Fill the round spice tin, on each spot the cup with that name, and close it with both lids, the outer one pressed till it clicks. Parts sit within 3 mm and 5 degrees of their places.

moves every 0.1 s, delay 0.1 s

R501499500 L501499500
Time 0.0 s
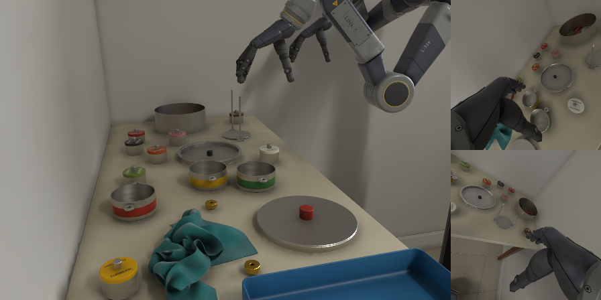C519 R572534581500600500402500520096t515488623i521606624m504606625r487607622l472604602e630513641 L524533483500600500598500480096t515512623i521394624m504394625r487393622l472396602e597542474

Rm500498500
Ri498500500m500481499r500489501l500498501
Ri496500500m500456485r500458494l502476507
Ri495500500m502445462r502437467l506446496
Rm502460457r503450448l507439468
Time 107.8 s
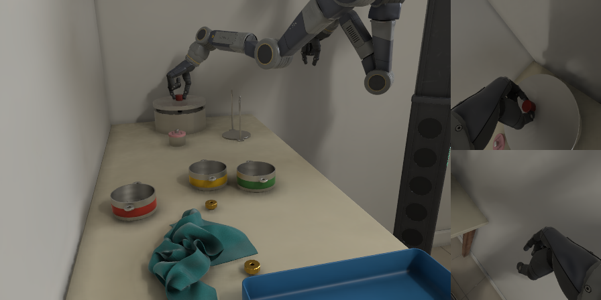C519 R584542634498600503445496583016t515525624i515570626m506543574r490540566l479539559e639556593 L454567600497600500600503498012t516473624i515436625m507455562r490457556l478459551e537525542

hold
hold
hold
hold
hold
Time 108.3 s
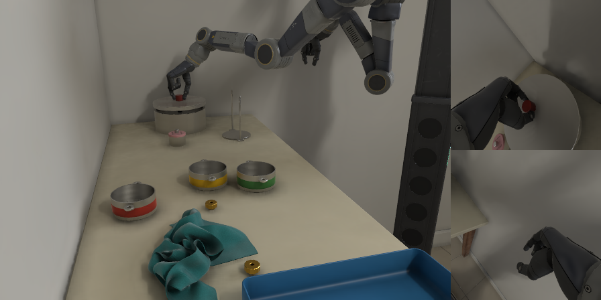C519 R584542635498600503445496583016t515525624i515570626m506543574r490540566l479539559e639556593 L454567600497600500600503498012t516473624i515436625m507455562r490457556l478459551e537525542

L501498498
hold
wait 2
L501504498
L501508498
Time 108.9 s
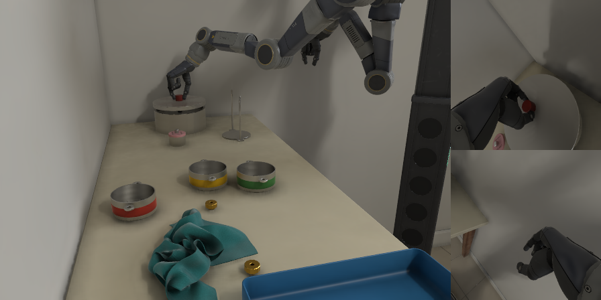C519 R584542635498600503445496583016t515525624i515570626m506543574r490540566l479539559e639556593 L454567600497600500600503498012t516473624i515436625m507455562r490457556l478459551e537525542

L501510498
L500508499
L500505499
L501501499t500479493l500499500
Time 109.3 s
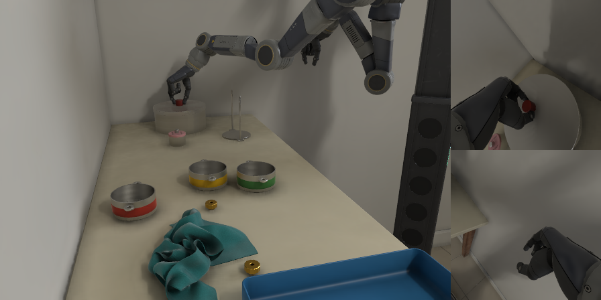C519 R584542635498600503445496583016t515525624i515570626m506543574r490540566l479539559e639556593 L454572600497600500600503498012t516473624i515436625m507455562r490457556l478459551e537526541

hold
hold
L501503499t502470488i505530487
L501507499t503467487i506533485
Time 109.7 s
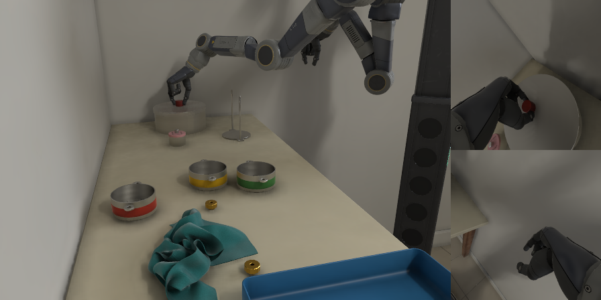C519 R584542635498600503445496583016t515525624i515570626m506543574r490540566l479539559e639556593 L454572600497600500600503498012t515472624i516436625m507455562r490457556l478458551e537526541

L501510499t503466486i506534484
L501515498
L501519498
L501523497t505466486i507534484
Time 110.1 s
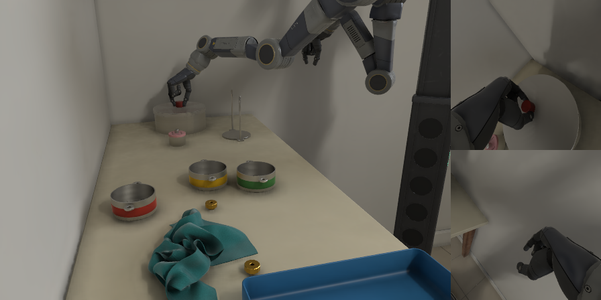C519 R584542634498600503445496583016t515525624i515570626m506543574r490540566l479539559e639556593 L454573600495600501600505498012t514472624i515437625m507455562r490457556l478458551e537525542

L502524497
L502525496
hold
hold
L502516496
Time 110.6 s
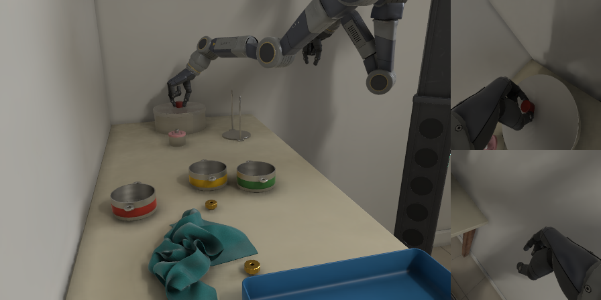C519 R585542634497600504445496583016t515525624i515570626m506543574r490540566l479539559e639556593 L454574600495600501600505498012t513473623i515437625m507455562r490457556l478458551e537524542

L502507496
L501501497
L502497497
L502496497
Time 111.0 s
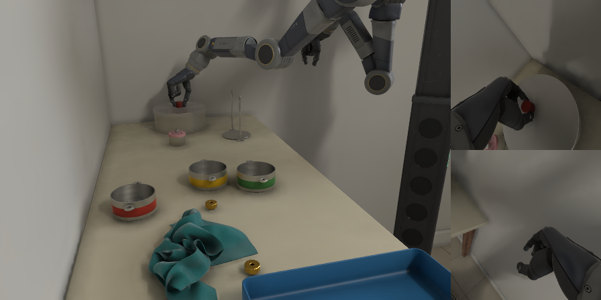C519 R583542635498600503445496583016t515525624i515570626m506543574r490540566l479539559e639556594 L454573600497600500600503498012t514473624i515438625m507455562r490457556l478458551e537525542

L502496497
hold
hold
L501498498500499500500t502482495i503518494
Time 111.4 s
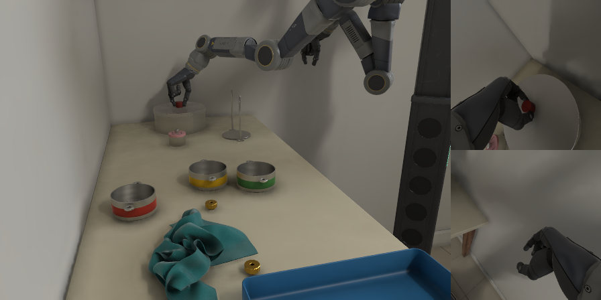C519 R583542635498600503445496583016t515525624i515570626m506543574r490540566l479539559e639556593 L454573600497600500600503498012t514473624i515437625m507455562r490457556l478458551e537526541

L501499499500498500500t500501500i500501500
L501499499500498500500t500501500i500499500
L501500499500498500500t500502500i500498500
L501500499500497500500t500503500i500497500
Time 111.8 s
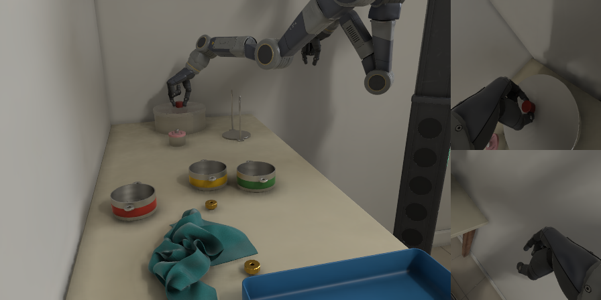C519 R584542634498600503445496583016t515525624i515570626m506543574r490540566l479539559e639556593 L454573600496600500600504500015t514475624i515435626m507455562r490457556l478458551e537525542

L501497499500497500500t501507500i500492500m500500502r500501502l500501501
L501487499t501514500i500484499m500501506r500500504l501502505
L502474499t501519500i500479499r500501504l500501503
L507461495t501514500m499500506r500503504l501502505
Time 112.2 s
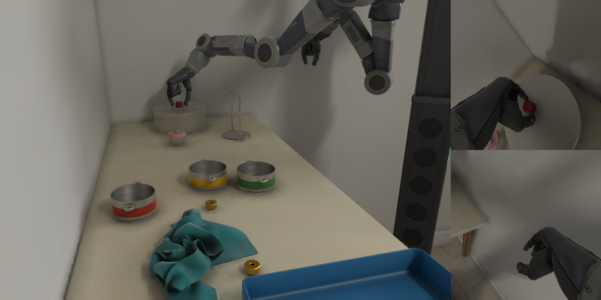C519 R583542635498600503445496583016t515525624i515570626m506543574r490540566l479539559e639556593 L454570600496600500600504503031t514486624i515423625m507456566r490457559l478459554e537524543

L514454490t500507500m499500506r500502504l501501504
L523457482m500501505r500500503
L530464477r500499503
L527475479r500500502l500500502
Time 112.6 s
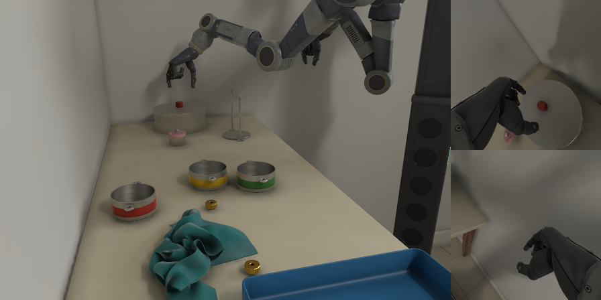C519 R584542635498600503445496583016t515525624i515570626m506543574r490540566l479539559e639556593 L461551595496600500600504503047t515496624i515411625m506456573r490459563l479461558e540530540

L520485484m500500501
L511493491r500501501
Lr500501501
hold
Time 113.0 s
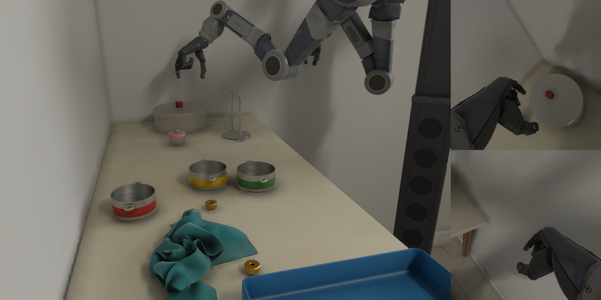C519 R584542634498600503445496583016t515525624i515570626m506543574r490540566l479539559e639556593 L468546589496600500600504503047t515496624i515411625m506457574r490459565l479461560e542533538

hold
hold
hold
hold
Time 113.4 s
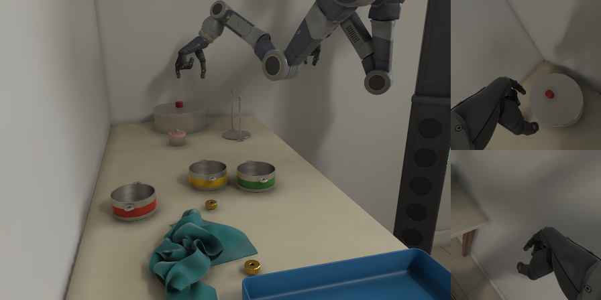C519 R584542635498600503445496583016t515525624i515570626m506543574r490540566l479539559e639556593 L468546589496600500600504503047t515496624i515411625m506457574r490460566l479461560e542533538

hold
hold
hold
hold
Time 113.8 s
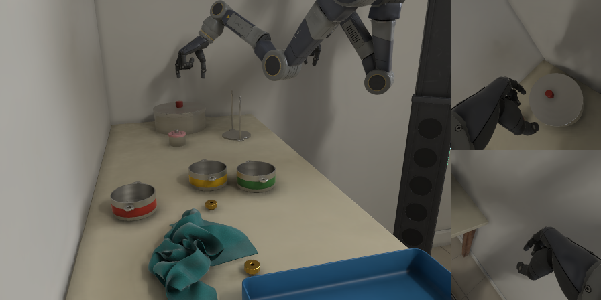C519 R584542635498600503445496583016t515525624i515570626m506543574r490540566l479539559e639556593 L468546589496600500600504503047t515496624i515411625m506457574r490460566l479461560e542533538

hold
hold
hold
hold
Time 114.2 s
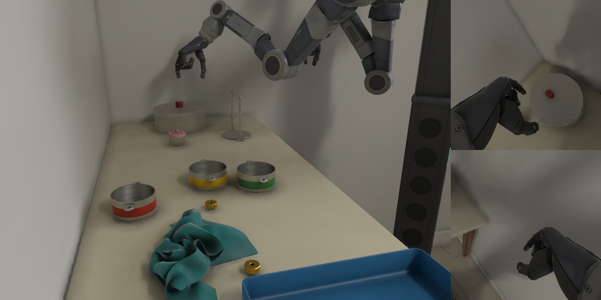C519 R584542635498600503445496583016t515525624i515570626m506543574r490540566l479539559e639556593 L468546589496600500600504503047t515496624i515411625m506457574r490460566l479461560e542533538

done
